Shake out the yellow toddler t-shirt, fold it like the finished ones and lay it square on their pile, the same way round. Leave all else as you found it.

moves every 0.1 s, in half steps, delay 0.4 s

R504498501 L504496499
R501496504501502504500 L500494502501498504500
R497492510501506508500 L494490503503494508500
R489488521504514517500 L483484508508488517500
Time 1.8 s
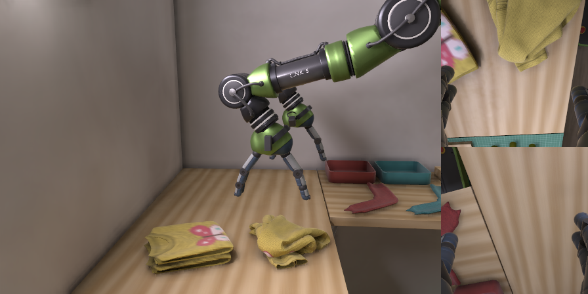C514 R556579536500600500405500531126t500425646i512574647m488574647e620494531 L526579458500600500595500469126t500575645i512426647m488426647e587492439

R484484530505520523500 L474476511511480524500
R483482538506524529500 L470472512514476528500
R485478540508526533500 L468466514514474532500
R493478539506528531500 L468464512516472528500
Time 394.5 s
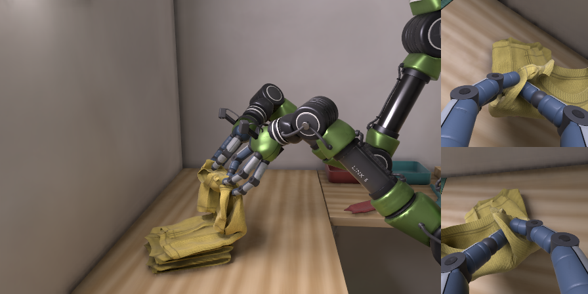C514 R495574495434573481496522597014t500487645i512503646m488533646e605582522 L504574461431573499476479595010t500513644i512497646m488474647e608590416

R465504489501500494500 L465504489501502490500
R453508488503498492500 L452508483502504486500
R448512485503498490500 L446512483502504484500
R446516485503498490500 L444514480502504482500
R448518485503498490500 L446516483502504482500
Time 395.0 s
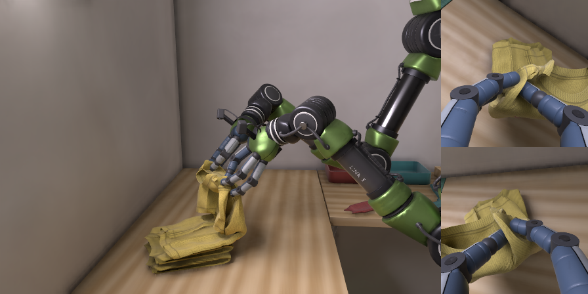C514 R494574494435574481496522597014t500487645i512503646m488533646e604582522 L502574460433574499476479595010t500513644i512497646m488474647e607590417

R450520485503498490500 L448518483502504482500
R450524485504498488500 L448524483503504480500
R451528487504498488500 L448528485505504478500
R451534487502498488500 L450532485505504478500
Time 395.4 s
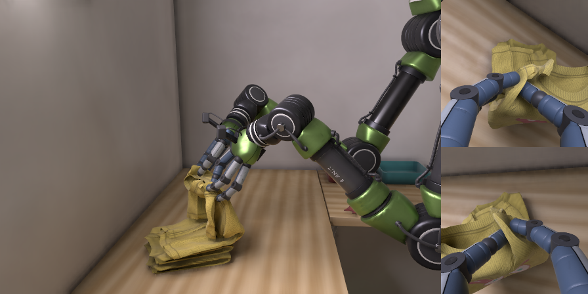C514 R485576492439577481496521598014t500487645i512503646m488533646e596578521 L494577458439580501476480595010t500513644i512497646m488474647e598590420

R453538490502498488500 L451536485505504476500
R457540490500498488500 L455538488505504476500
R463542491500496488500 L459540488505504476500
R469544492499498490500 L465542491505504478500
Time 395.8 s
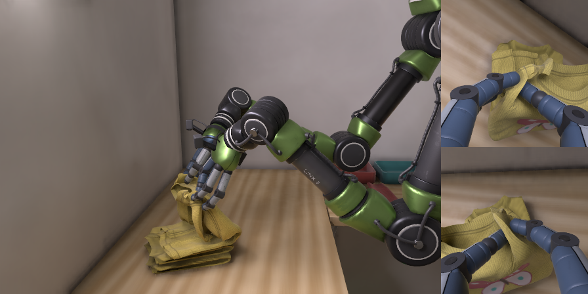C514 R477581490445581482496519598014t500487645i512503646m488533646e588573520 L485581455449586504476481595010t500513644i512497646m488474647e587588421

R473544494501498490500 L471542492505504480500
R476544495501498490500 L477544493504504482500
R480544495501498490500 L479544493504504484500
R482542496499498490500 L481542493504502484500
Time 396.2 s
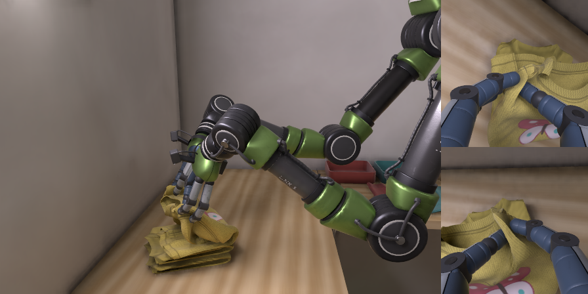C514 R470588488451585481496519598014t500487645i512503646m488533646e581568519 L478587453460591508476481595010t500513644i512497646m488474647e578586421

R482540496499498490500 L482538496504502484500
R484536498499498492500 L482534496504502486500
R484532498501498492500 L484532496504504486500
R486528498501498494500 L486528496504504488500
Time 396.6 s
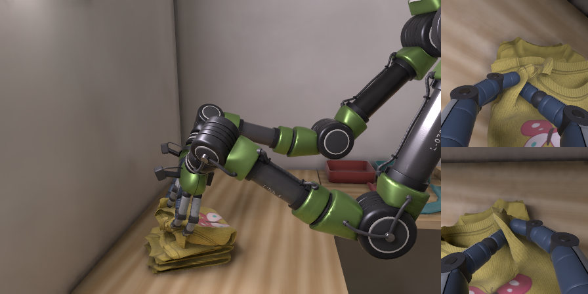C514 R466595487456588481496519598014t500487645i512503646m488533646e576563518 L474595452470595511476482595010t500513644i512497646m488474647e573584421

R488524498501498494500 L488526496504502488500
R492520499501498494500 L490518497503502490500
R494512499 L492514499
R498508500
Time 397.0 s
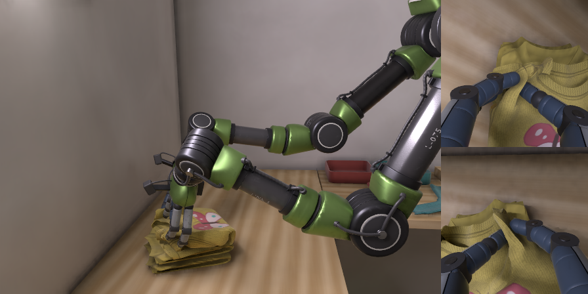C514 R463601486460590481496519598014t500487645i512503646m488533646e572559518 L471601451478597513476481595010t500513644i512497646m488474647e569582420

L498502500500500498500
hold
R504498501 L502498500
hold
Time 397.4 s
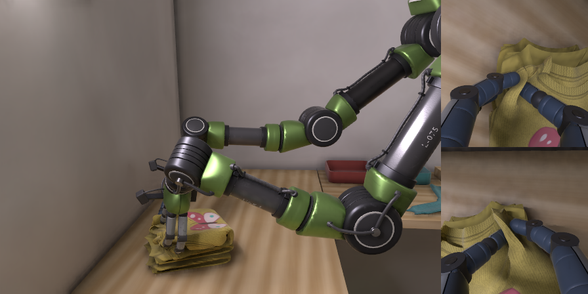C514 R461605486463591481496519598014t500487645i512503646m488533646e568554518 L470604451483597515476481595010t500513644i512497646m488474647e566580420

hold
R500500500 L500500500
R498502500 L496500497
R494502499 L494502497
R494502499 L494502497
L496502497
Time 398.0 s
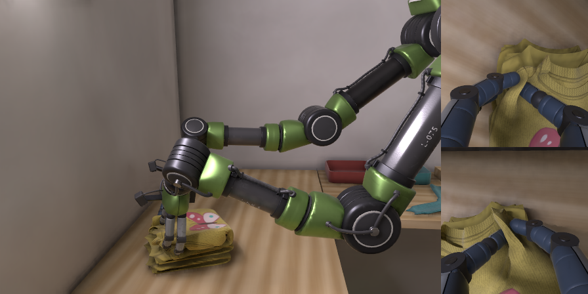C514 R461605486463591481496519598014t500487645i512503646m488533646e568554518 L469604451483597515476481595010t500513644i512497646m488474647e565580420

hold
hold
hold
Rt500493501i500506500m500489501 Lt500506501i500492500m500509499
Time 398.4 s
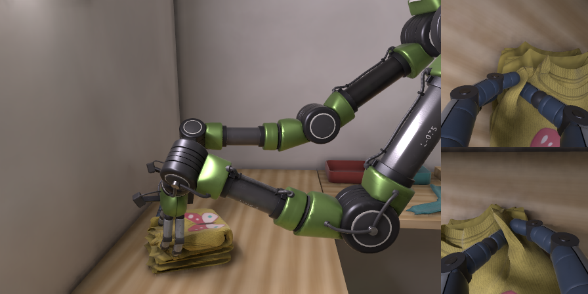C514 R460606485464591481496519598014t500487645i512503646m488533646e567552518 L468605450483597515476481595010t500513644i512497646m488474647e564580419

R502498502t500482501i500527500m500495501 Lt500516501i500473500m500501499
R501498504t500477500i500535498m500499500 L502498498t500524501i500468499m500495500
R501496504t500485500i500524500 Lt500516500i500477500m500492500
R503496504t500496500i500509500 L504496499t500506500i500491500
R503496504i500499501m500501500 L504496499t500499500i500499501
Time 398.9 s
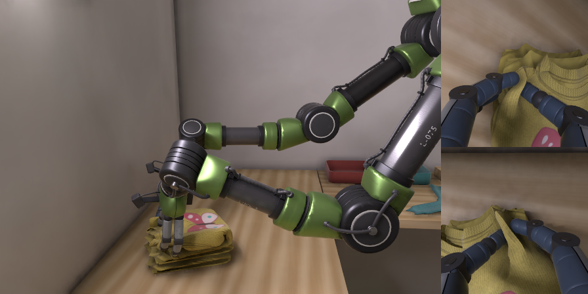C514 R460606485463591481496519598016t500484645i512505646m488529647e566552517 L468605450483597515476481595012t500515645i512495646m488477647e564580419

R503496504 L504496499i500501501
hold
R501496504 L502498498
L502498498
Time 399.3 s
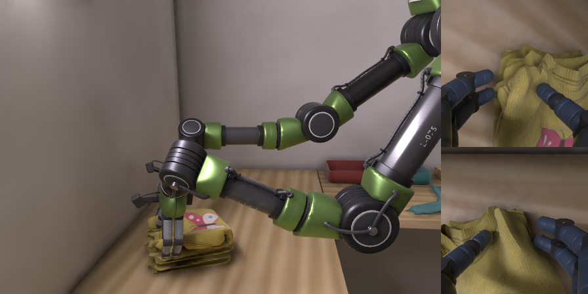C514 R460605486463591481496519598047t500467646i512532646m488530646e566551518 L468605450483597515476481595046t500533645i512469646m488471647e564580419

R501496504 L503496496
R503498504
hold
hold
hold
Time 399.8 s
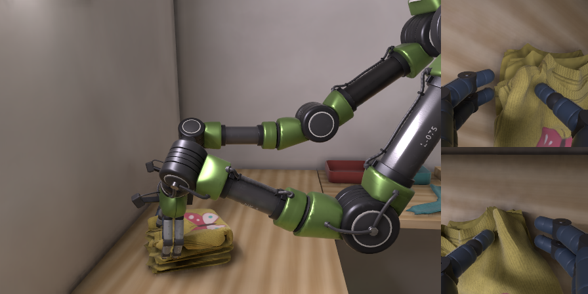C514 R459605486463591481496519598045t500469646i512530646m488530647e566551518 L468605449483597515476481595045t500532645i512470647m488470647e564580419

hold
hold
hold
R504496503
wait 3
R504492501 L504492501
R504486501 L504486501
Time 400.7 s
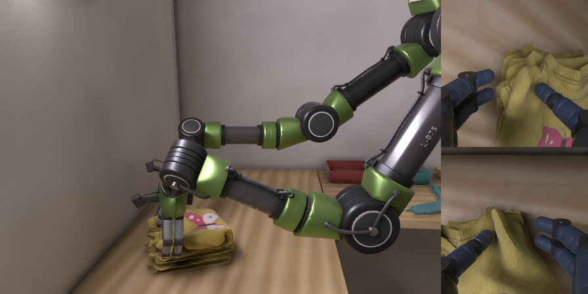C514 R459605487463591481496519598045t500469646i512530646m488530647e566551518 L468605449483597515476481595045t500532645i512470647m488470647e564580419

R504476501 L502478500
R504468501 L502470502
R504464501 L502464502
R504462501 L502462502
R502460502 L504460501
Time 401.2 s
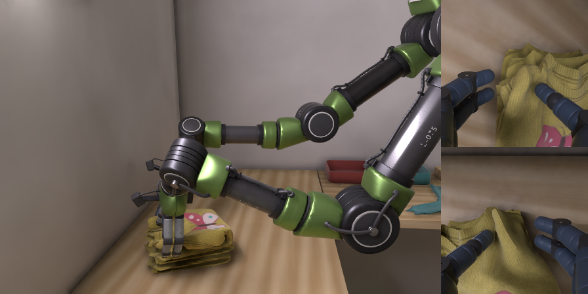C514 R460604487464591481496519598045t500469646i512530646m488530647e566551518 L468604449483597515476481595045t500532645i512470647m488470647e564580419

R502460502498500500500 L502460502498500502500
R503460508494496501500 L503458504493500505500
R508462517488494502500 L507458509488500511500
R514462532483490504500 L510458513486498514500
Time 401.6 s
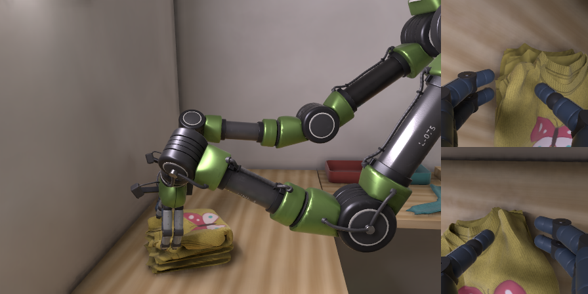C514 R460599487463591481496519598045t500469646i512530646m488530647e566552518 L468599449483597515476481595045t500532645i512470647m488470647e563579419

R520462545481490504500 L511458520484498516500
R524460560481488504500 L515458526483498518500
R529460572481488504500 L516456530483498518500
R533462587481488504500 L517456537483498518500
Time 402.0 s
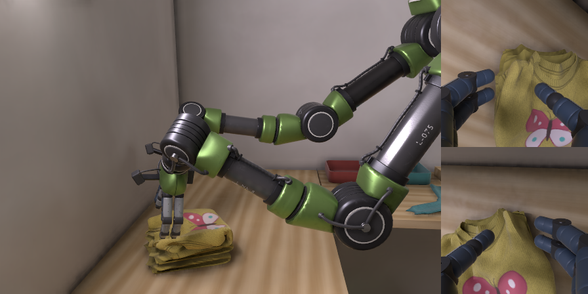C514 R460593488463590477494522597045t500469646i512530646m488530647e566551519 L468592449480597512476484596045t500532645i512470647m488470647e561578420

R538464596481488504500 L519456541481498518500
R542464607483488504500 L522456545482498516500
R544464611483488504500 L524456548484498516500
R539466602485490504500 L521460541486498514500
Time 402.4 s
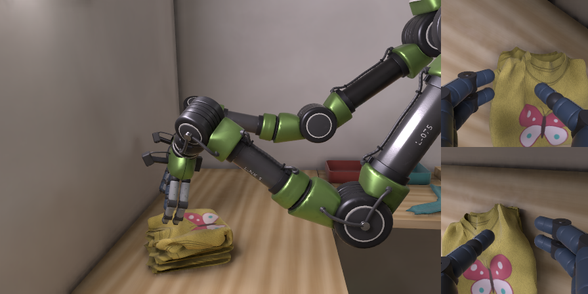C514 R463587497463587466487532594045t500469646i512530646m488530647e567553525 L470586453471596503476490597045t500531645i512470647m488470647e563579423

R533474583488492502500 L518468535488498513500
R521482553 L511480522
hold
hold
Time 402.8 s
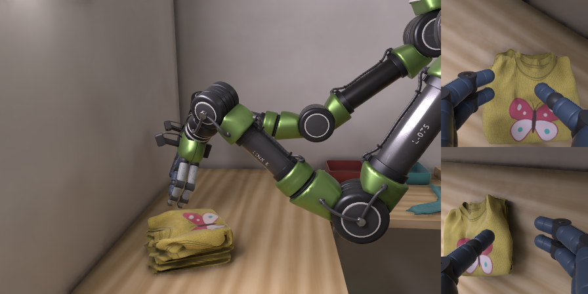C514 R469582513464582456481540590045t500469646i512530646m488530647e570555535 L473579460463593494476497597045t500531645i512470647m488470647e565579427

hold
hold
R504498501
R504500499t500496500i500504500m500504500 L504498499t500504500i500496500m500495500
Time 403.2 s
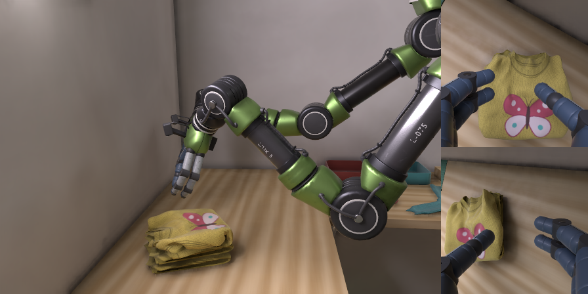C514 R472579522464580451478544587045t500469646i512530646m488530647e571554541 L474576463459591489475500597045t500531645i512470647m488470647e566579430

R506504485502500498500t500495500i500505500m500506500 L511506495503500496500t500505500i500495500
R508510467505500495500m500505500 L520514489507502493500m500495500
R512518443508502489500 L531526480512502487500
R516526425512502485500 L538534473516502484500
R517532416515502482500 L542540469520502483500
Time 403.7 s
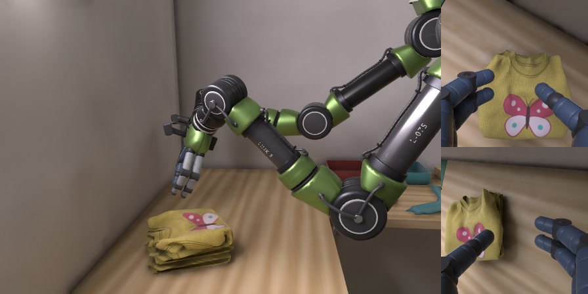C514 R472579521465580451478544587049t500466646i512533646m488532647e571555541 L474576463459591490475500597050t500534645i512467647m488467647e566579430

R517534416515502482500 L544542470521504481500
R517534421515504480500 L542542471521504479500
R516534427515504480500 L540542475521504479500
R514532437515504480500 L533540476521504479500
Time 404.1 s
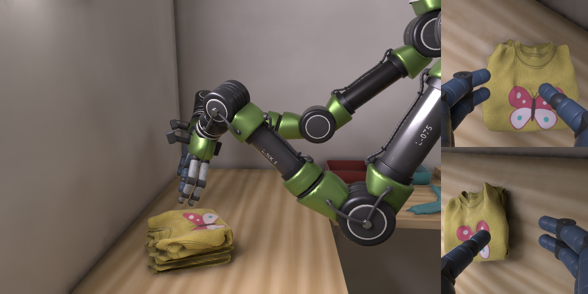C514 R474583512470585456482540590054t500464646i512535646m488535647e572557535 L480581460466594497476494597054t500536645i512465647m488465647e570582427

R513532445517502480500 L529540480523502479500
R510532457517502482500 L522538483523502479500
R506532467515502482500 L518536488521502481500
R505530478512502485500 L511534491516502484500
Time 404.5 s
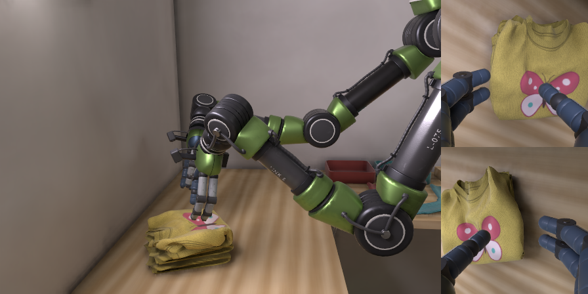C514 R476588501478590463487535593054t500464646i512535646m488535647e572558530 L485587456475597507477487596054t500536645i512465647m488465647e573584423

R503530490 L506534497512502487500
R504530497505502495500 L504532499
R504530501 L504532501
R504528501 L502530500
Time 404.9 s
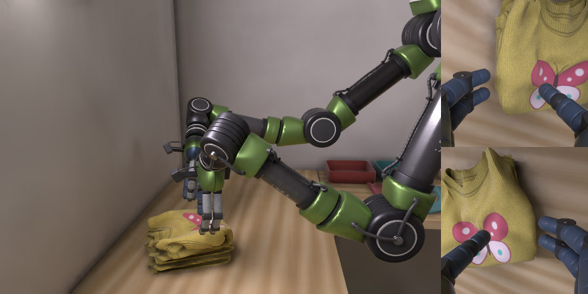C514 R478594495487595471491528596054t500464646i512535646m488535647e570556525 L489594454486597519476478595054t500536645i512465647m488465647e576585420

R504528501500500500500 L502530500
R504528501 L502528500
R502526500 L502526500
R502522500 L502522500
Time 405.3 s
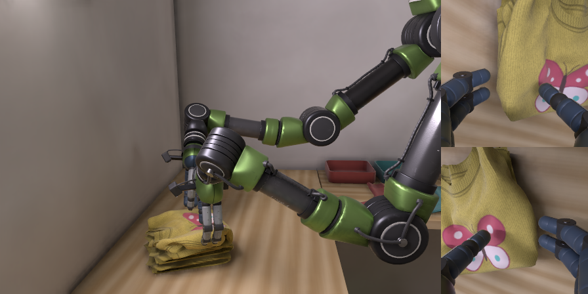C514 R478599494490596474493526596054t500464646i512535646m488535647e569555523 L489599454491597523476475594054t500536645i512465647m488465647e577585419

R502516502 L502516500
R502510502
hold
hold
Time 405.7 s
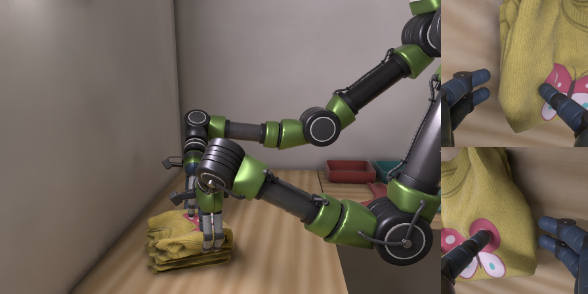C514 R478603494491596474493526596054t500464646i512535646m488535647e569555523 L489604454491597523476475594054t500536645i512465647m488465647e579586418

hold
hold
R503498496498500500500t500506500i500494500m500494500 L501500504502500500500t500494500i500506500m500506500
R503498494494500499500t500512500i500488500m500488500 L499498506504500503500t500488500i500512500m500512500
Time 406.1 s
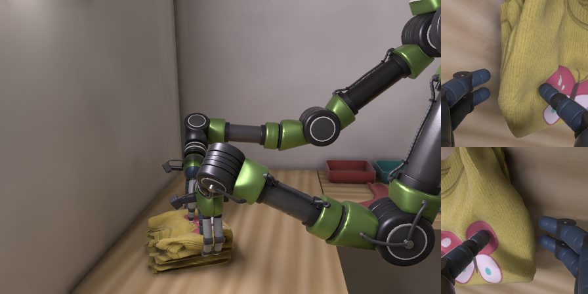C514 R478605494490596474493526596054t500464646i512535646m488535647e569555523 L489605454491597523476475594054t500536645i512465647m488465647e580586418

R505498491492500499500t500512500i500488500m500488500 L499498508508500503500t500488500i500512500m500512500
R505498491490500501500t500513500i500488500m500488500 L499498508508500503500t500488500i500512500m500512500
R505498491490500501500t500507498i500496499m500495499 L499500508510500503500t500492498i500506499m500506499
R505498493488500500500t500518493i500487496m500486496 L499500508510500503500t500480492i500515495m500515495
R505500493486500498500t500527487i500479492m500478492 L501500508512500504500t500471486i500523491m500523491
R505500493486500498500t500525488i500479492m500479492 L501498508514500504500t500478490i500518493m500518493
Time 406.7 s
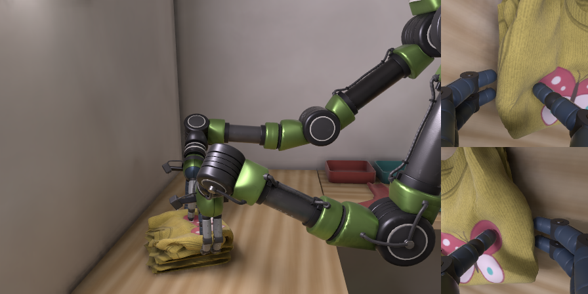C514 R478605493491595472493528596036t500473646i512526647m488526647e569555523 L489605454490596525476474593037t500527645i512474647m488474647e580586418

R505500493484500500500t500515493i500486495m500487495 L501498508514500504500t500490496i500510497m500510497
R505498493482500500500t500509497i500492498m500492498 L501500508516500504500t500496500i500505500m500505500
R507500493478500499500t500504500i500497500m500496500 L499500508518500504500t500500502i500501501m500501501
R505500495476500499500t500500502i500499501m500499501 L499500506520500505500t500502502i500500501m500499501
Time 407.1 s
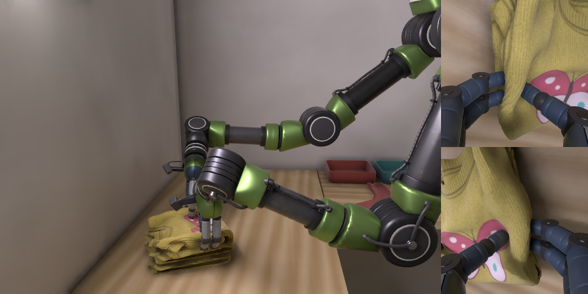C514 R478605491491594466493534594006t500490641i512514644m488513644e569555524 L488605456488595530477468592004t500509640i512489643m488488643e581586418

R504500497480500499500t500499502i500500501m500500501 Lt500502502i500499501m500499501
Rt500499502i500500501 Lt500503502i500499501m500499501
Rt500499501i500500501m500501501 L502500502504500501500t500503502i500498501m500498501
Rt500499501i500500501
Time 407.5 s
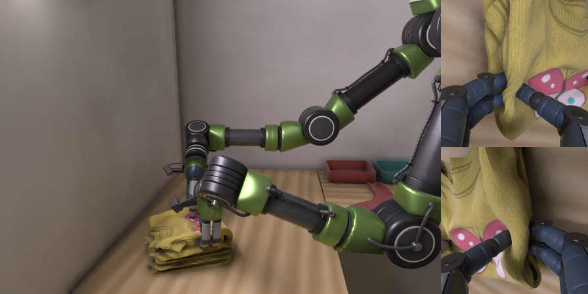C514 R479605490492590457493542590003t500491641i512511644m488511644e569555525 L488605457486592538477460589002t500509641i512490644m488490644e582587417

Rt500499501 Lm500499501
Rt500499501 Lt500502501i500499501m500499501
hold
Li500499501
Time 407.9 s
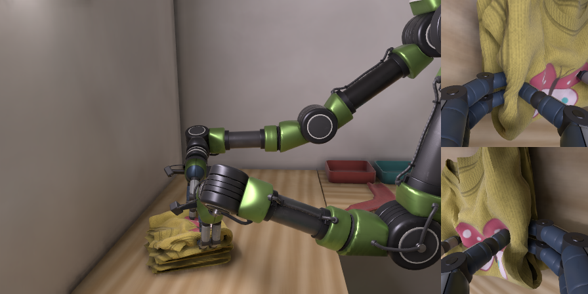C514 R479605489492586450493550586007t500489644i512513645m488512645e568554526 L488605458485589543478455586007t500512643i512488645m488488645e583587417

Rm500501501
R502498500504500501500t500498500i500503500m500503501 L502498500496500499500t500503501i500497501m500497501
R502496502512500500500t500489501i500511501m500511502 L502494498492500499500t500511501i500489501m500489501
R501496504518500500500t500480501i500519501m500520501 L503494496486500498500t500519501i500480501m500481501
R501496506520500501500t500479500i500520500m500521500 L503494496484500496500t500520500i500479500m500479500
R501494506518500502500m500515500 L505496495484500496500i500481500m500480500
R501496508518500502500m500513500 L505498495486500496500i500486499m500485499
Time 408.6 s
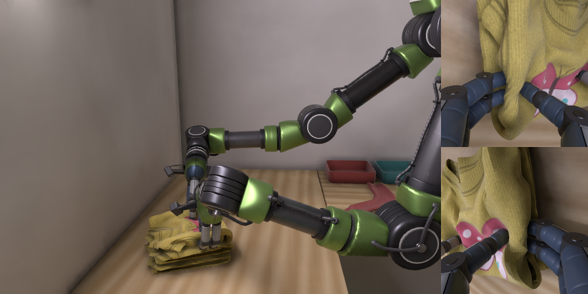C514 R479605489492586450493550586009t500487645i512513646m488512646e568554526 L488606457485589543478454586011t500515645i512487646m488487646e583587417

R501496508516500502500m500507500 L503496494486500498500t500502500i500496500m500495500
R501496508514500502500m500502500 L503496494488500498500m500501500
R501498506512500502500 L505496495488500498500i500503500
R501498506512500502500 L505498495490500497500i500502500
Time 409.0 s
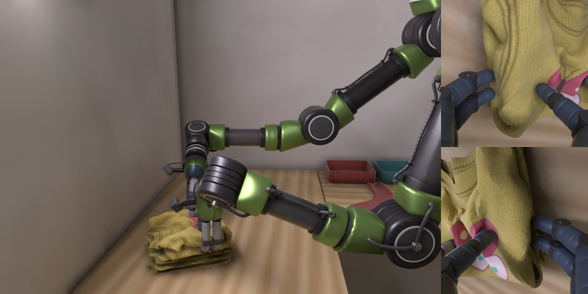C514 R479605490492591458493541591048t500466646i512533647m488531646e569555525 L488605457487592537477461589050t500534646i512468647m488468647e582587417

R501498508510500499500m500499500 L505498495490500497500
R501498508510500499500 L503498494492500497500
R499498510508500501500 L503498494492500499500
R499498508508500501500 L503498494492500499500
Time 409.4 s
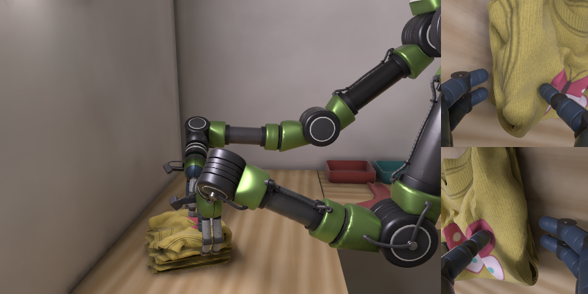C514 R478605491491593466493534594055t500464645i512535646m488537646e569556524 L488605455488595530477468592056t500536645i512463647m488463646e581586418

R501496508506500501500 L505498495
L504498497496500499500
hold
hold
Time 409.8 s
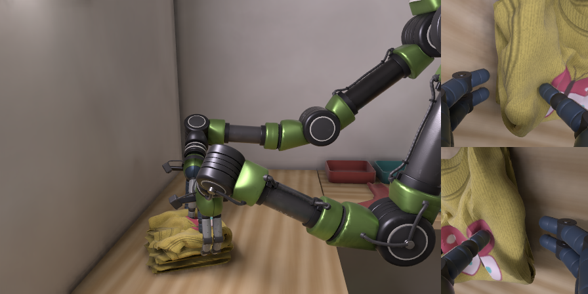C514 R478605493491595471493529596055t500463645i512536646m488536647e569555523 L489605454490596526476472593055t500537646i512464647m488464646e580586418

hold
R502488500 L502488500
R502476500 L502476500
R502466500 L502466500
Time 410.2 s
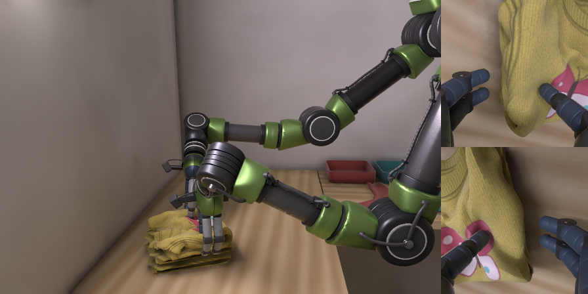C514 R478605494491596473493526596055t500463645i512536646m488536647e569555523 L489605454490597523476475594055t500537646i512464647m488464646e579586418

R502462500 L502462500
R502462500 L502460500
R502462500 L502464500
R504472501 L502472500
hold
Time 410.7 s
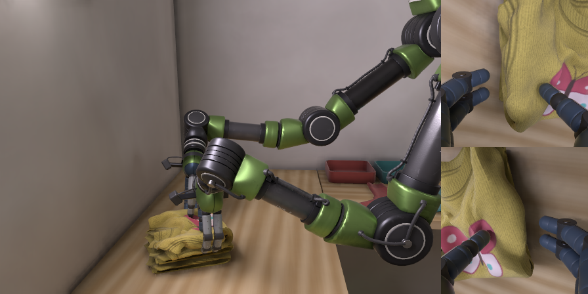C514 R478602494491596473493526596055t500463645i512536646m488536647e569555523 L489602453490597523476475594055t500537646i512464647m488464646e579586418

hold
hold
hold
R500492512497500504500t500495500i500504500m500504500 L497490506496500503500t500504500i500496500m500496500
